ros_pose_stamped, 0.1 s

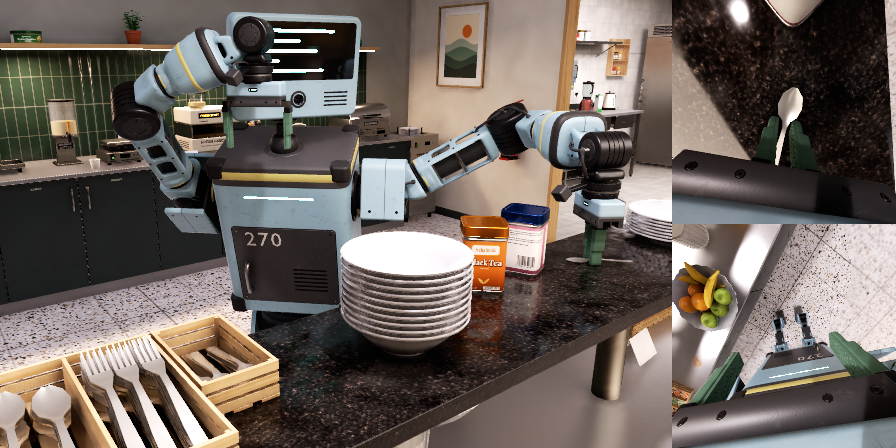R 299 3 220, 0 0 -100, 0 -100 0, 110. L 317 670 12, 0 1 -100, -98 -17 0, 15. Camera 1451 343 383, -95 -15 -27, -15 99 0
right_pose: {position: {x: 0.2989, y: 0.0033, z: 0.2198}, orientation: {x: -1.000, y: 0.000, z: 0.000, w: 0.000}}
right_gripper: {position: 0.1100}
left_pose: {position: {x: 0.3169, y: 0.6697, z: 0.0121}, orientation: {x: -0.766, y: 0.642, z: 0.003, w: 0.001}}
left_gripper: {position: 0.0153}

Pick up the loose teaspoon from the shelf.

left_pose: {position: {x: 0.3170, y: 0.6697, z: 0.0121}, orientation: {x: -0.767, y: 0.642, z: 0.004, w: 0.001}}
left_gripper: {position: 0.0005}
